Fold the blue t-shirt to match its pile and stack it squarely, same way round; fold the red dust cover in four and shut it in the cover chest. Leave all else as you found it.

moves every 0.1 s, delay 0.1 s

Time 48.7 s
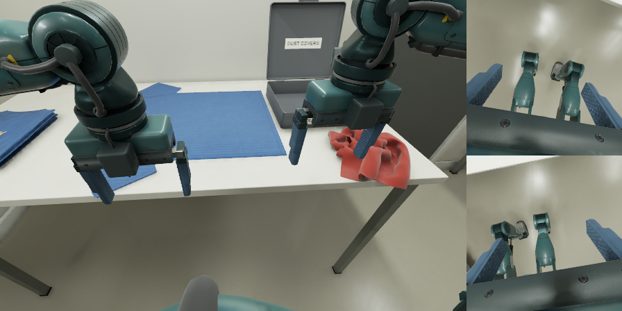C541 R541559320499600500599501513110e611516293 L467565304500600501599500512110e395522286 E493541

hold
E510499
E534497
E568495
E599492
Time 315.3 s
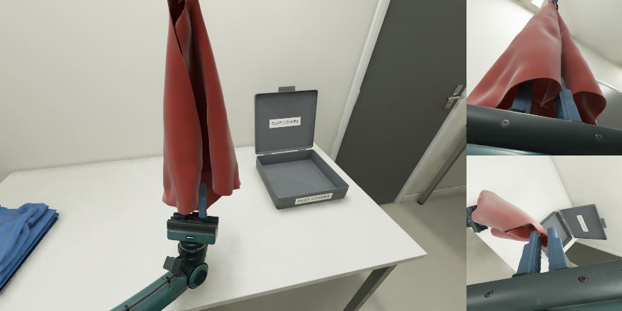C534 R483489347494583556513445583010e547481293 L478577339505409540599500489020e428607262 E489534

hold
hold
hold
hold
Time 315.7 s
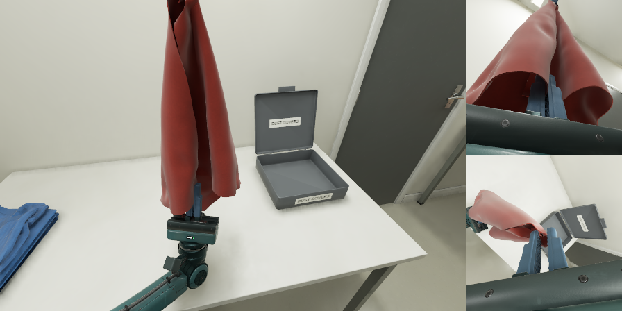C534 R483489347494583556513445583010e547481293 L478577339505409541599500489002e428607262 E489534

hold
hold
hold
hold
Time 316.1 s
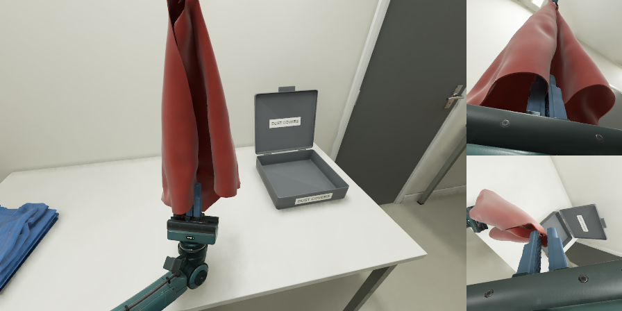C534 R483489347494583556513445583010e547481293 L478577339505409541599500489002e428607262 E489534

hold
hold
hold
hold
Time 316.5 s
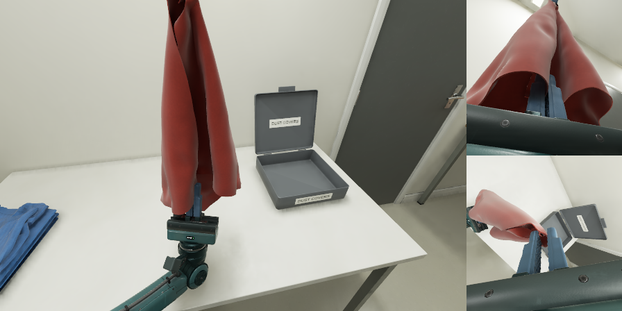C534 R483489347494583556513445583010e547481293 L478577339505409541599500489002e428607262 E489534

hold
hold
hold
hold
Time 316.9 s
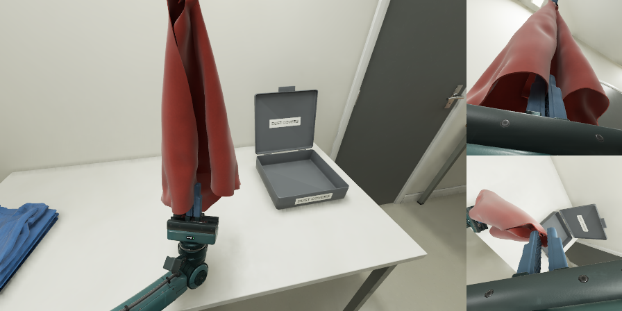C534 R483489347494583556513445583010e547481293 L478577339505409541599500489002e428607262 E489534

hold
hold
hold
B500499501
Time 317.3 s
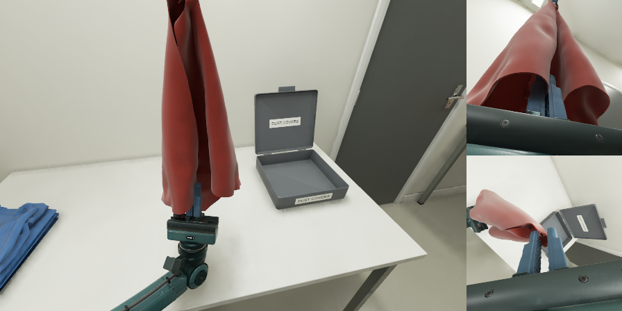C534 R483489347494583556513445583010e547481293 L478577339505409541599500489002e428607262 E489534

B500496506
B499492513
B499488520
B499484525
